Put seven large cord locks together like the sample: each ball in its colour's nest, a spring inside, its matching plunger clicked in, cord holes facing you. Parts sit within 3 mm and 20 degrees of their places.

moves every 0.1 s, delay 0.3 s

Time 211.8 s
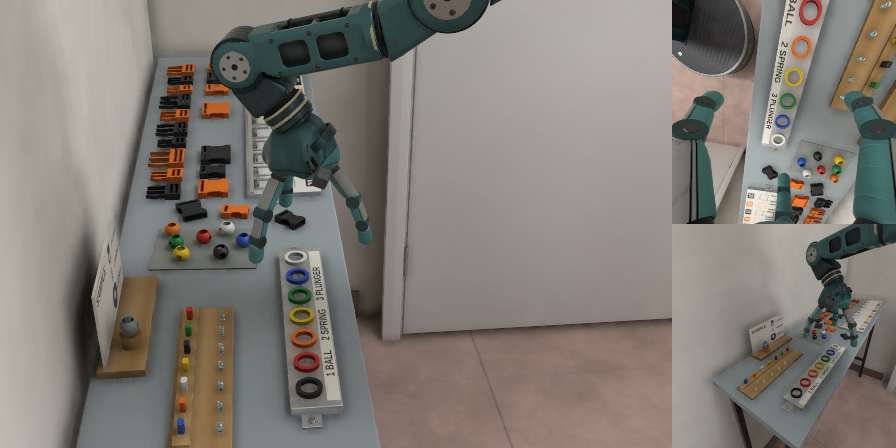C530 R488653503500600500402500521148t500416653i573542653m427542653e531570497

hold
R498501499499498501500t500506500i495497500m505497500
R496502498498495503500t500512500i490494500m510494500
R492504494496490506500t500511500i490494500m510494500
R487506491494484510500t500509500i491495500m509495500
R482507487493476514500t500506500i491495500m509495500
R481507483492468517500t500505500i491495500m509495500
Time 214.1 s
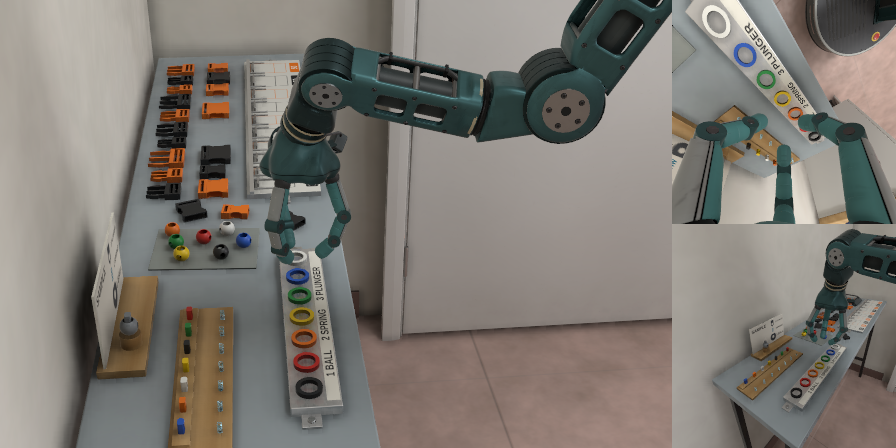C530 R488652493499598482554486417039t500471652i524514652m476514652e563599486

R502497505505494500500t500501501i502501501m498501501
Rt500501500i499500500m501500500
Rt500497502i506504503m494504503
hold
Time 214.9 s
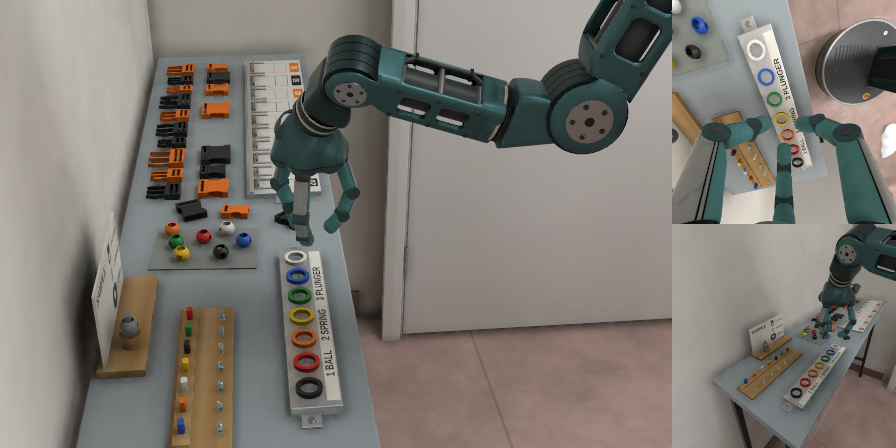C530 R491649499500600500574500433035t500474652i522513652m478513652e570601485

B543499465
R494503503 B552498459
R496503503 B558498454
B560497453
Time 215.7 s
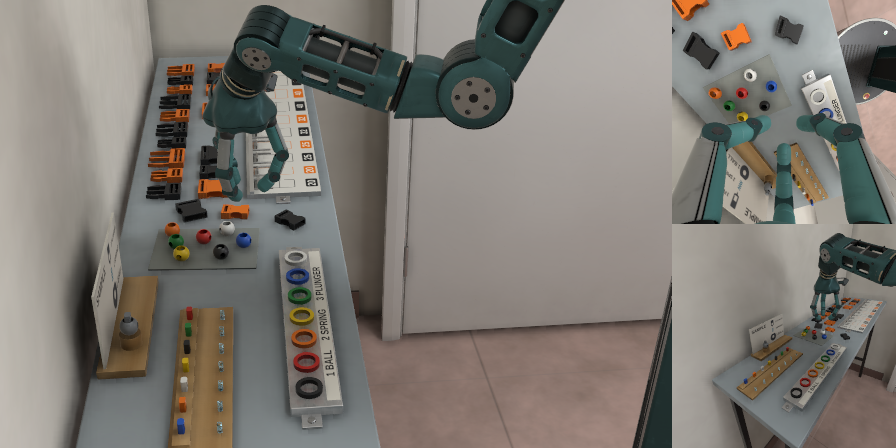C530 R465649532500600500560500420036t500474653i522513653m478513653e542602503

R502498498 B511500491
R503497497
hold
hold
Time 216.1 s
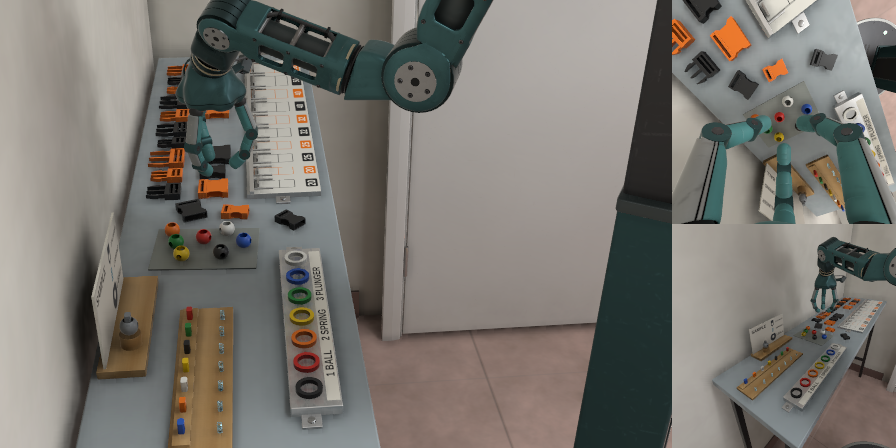C530 R454650549501600500553499415036t500474653i522513653m478513653e528601515

hold
hold
hold
hold
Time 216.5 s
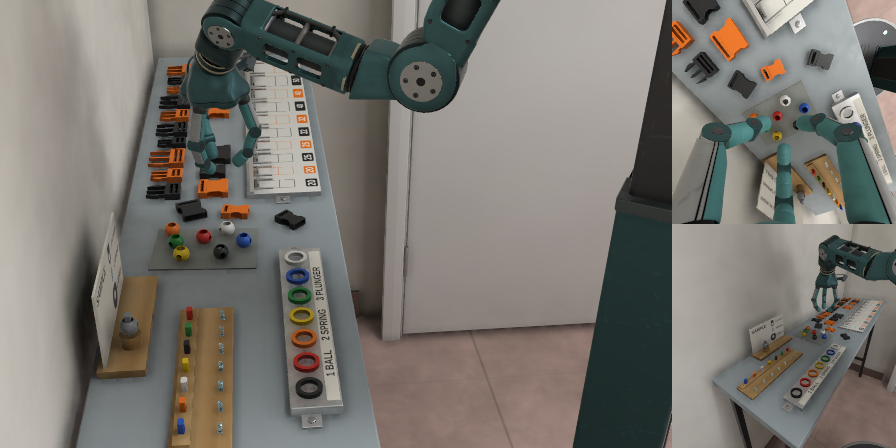C530 R456649548500600500553500415036t500474653i522513653m478513653e527601515

hold
hold
hold
R499505501e500505500
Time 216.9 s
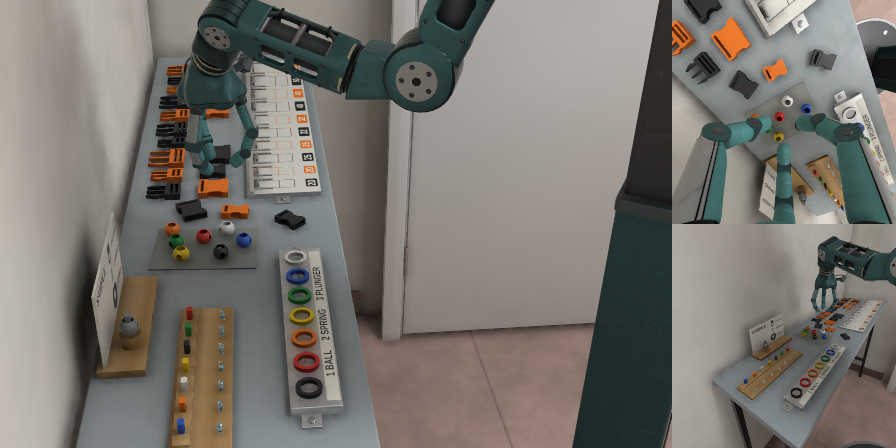C530 R455649548500600500553500415036t500474653i522513653m478513653e527601515

R499513500e500513500
R500520500e500520500
R501521500e500522500
R501519500e500520500
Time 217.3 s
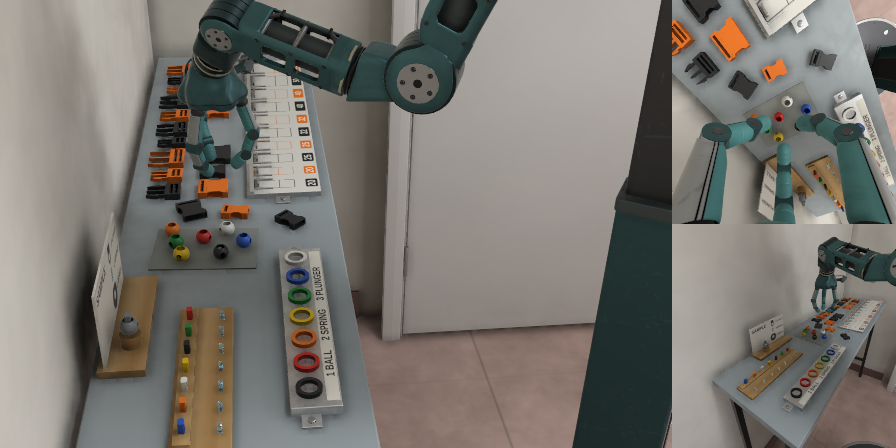C530 R455651548500600500553500415036t500474653i522513653m478513653e527602515

R500512500e500513500
hold
hold
hold
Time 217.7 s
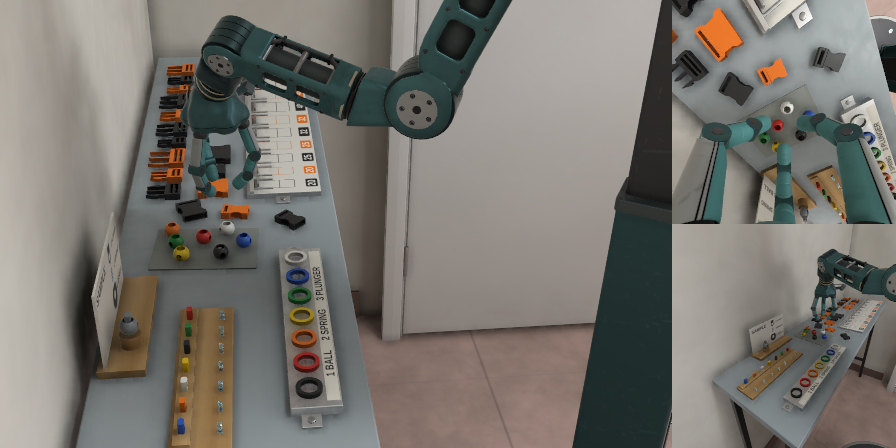C530 R456659548500600500553500415036t500474653i522513653m478513653e527611515

hold
R495499496500507500500
R490499491500516500500
R487504488500523500500
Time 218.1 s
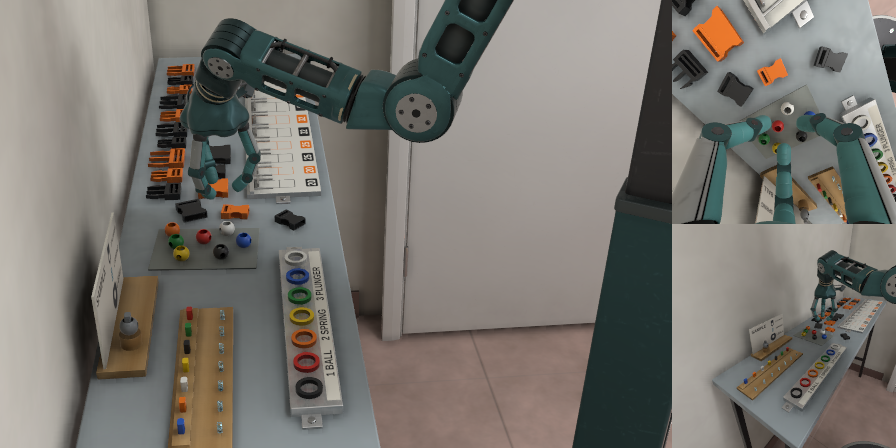C530 R455659548500600500553500415036t500474653i522513653m478513653e527612515

R487512488500527500500
R490518491500530500500
R493521494500530500500
R496521497500526500500
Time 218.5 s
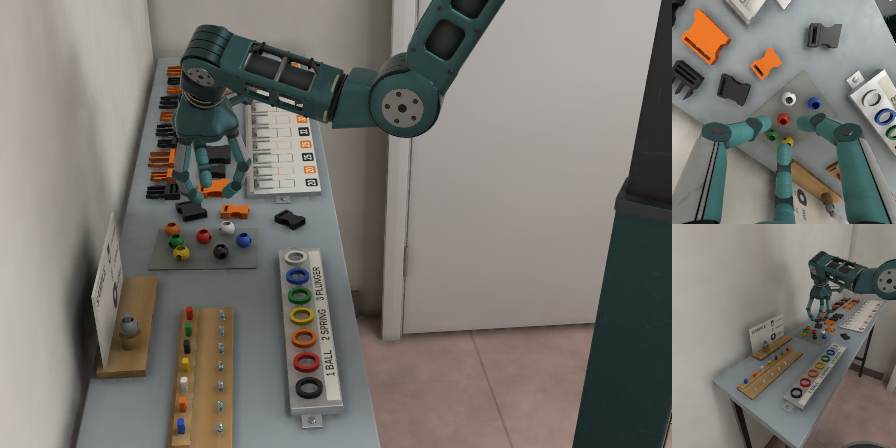C530 R451661544500600500530500405036t500474653i522513653m478513653e522610514

R498519498500520500500
R499511499500511500500
hold
hold
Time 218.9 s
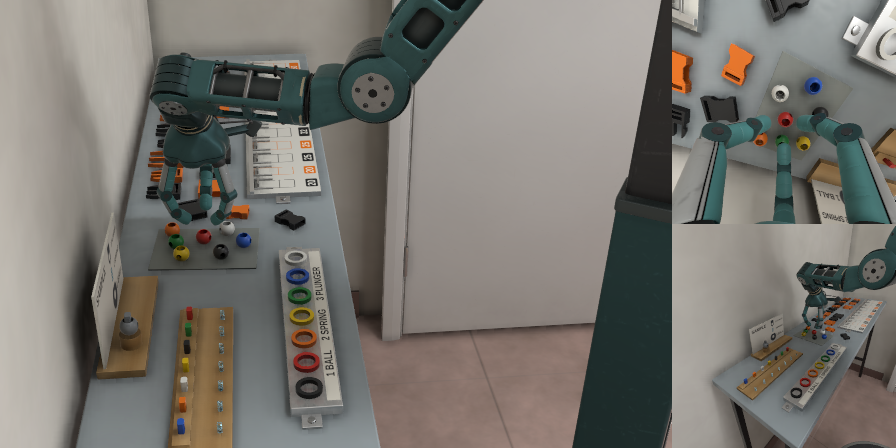C530 R449669542500600500490500400036t500474653i522513653m478513653e512605514

R501500500
hold
hold
R499500500500488500500
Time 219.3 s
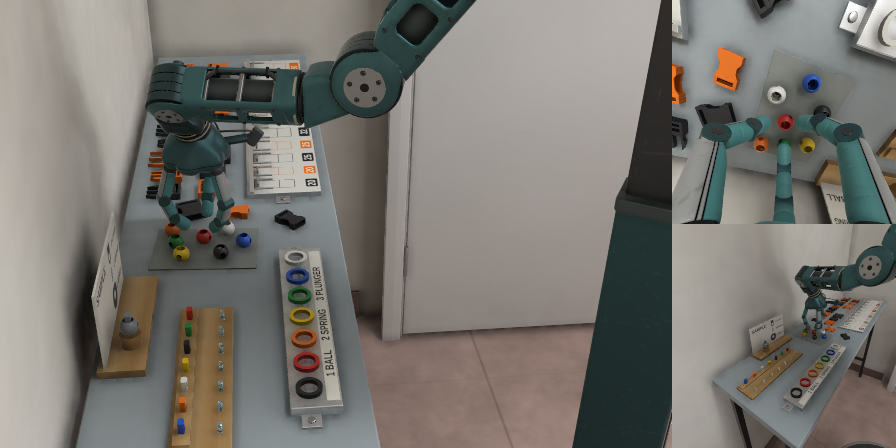C530 R449671542500600500484500401036t500474653i522513653m478513653e510603514

R500500499500475500500
R501500499500469500500
R501500499500469501500
R500500499500470501500
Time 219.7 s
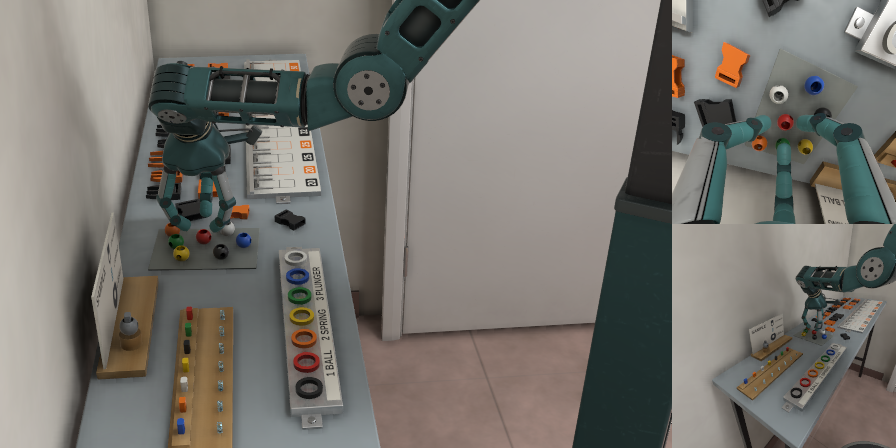C530 R448671542501600500496500400036t500474653i522513653m478513653e511604514

R500500499500472500500
R500500500500482500500
hold
R500500500500499500500
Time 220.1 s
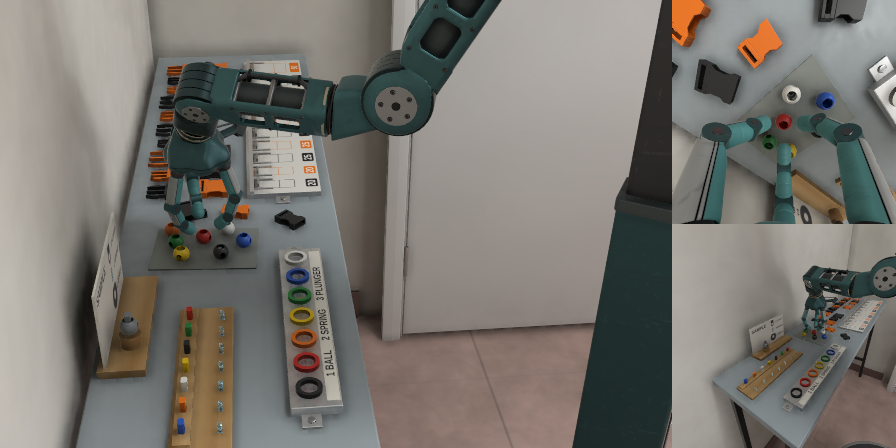C530 R449671541500600500540500408036t500474653i522513653m478513653e520609513

hold
R500502500t500503500i497498500m503499500
R500513500t500505500i495497500m504497500
R500522500t500505500m505497500
R500517500t500505500i495497500m505497500
